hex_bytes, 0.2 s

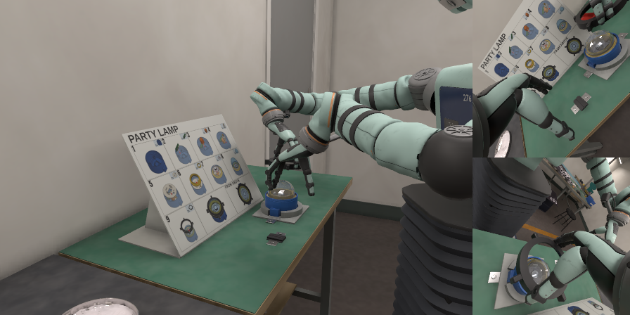R 143 257 1025, 1 100 0, 46 0 -89, 81, tips 12 -16 100, 18 94 102, 4 93 104. L 121 260 792, 0 100 0, 84 0 -55, 81, tips 12 8 104, 18 -86 105, 3 -86 105. Camera 401, 0 23 97, 100 1 0

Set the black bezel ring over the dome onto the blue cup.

6EE8A387180D8117160008008008008008008008008008007FA80480080080080001D800800800800800800800800800
